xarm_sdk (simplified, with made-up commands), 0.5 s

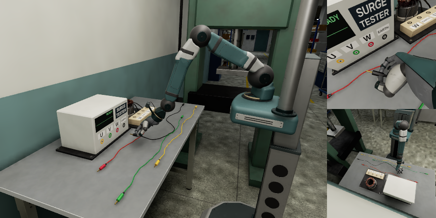R 571 294 56, 15 75 -65, 72 -53 -44, 1, tips 17 34 106, 22 57 108, 6 45 63. Base. Camera -16 1090 572, 45 -83 -34, -87 -49 2
arm.set_servo_cartesian([570.8, 294.2, 55.8, -145.5, -38.3, 30.5])
arm.set_gripper_position(12)
arm.move_thumb(17.1, 34.5, 106.0)
arm.move_index(22.0, 56.7, 108.0)
arm.move_middle(6.4, 44.8, 63.1)
base.move(0.0, 0.0, 0.0)

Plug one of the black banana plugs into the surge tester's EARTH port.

arm.set_servo_cartesian([600.4, 252.0, 53.7, -136.2, -28.5, 7.8])
arm.set_gripper_position(0)
arm.move_thumb(20.1, 44.5, 101.0)
arm.move_index(21.0, 45.9, 101.6)
arm.move_middle(6.4, 44.9, 63.0)
base.move(0.1, 0.0, 0.0)
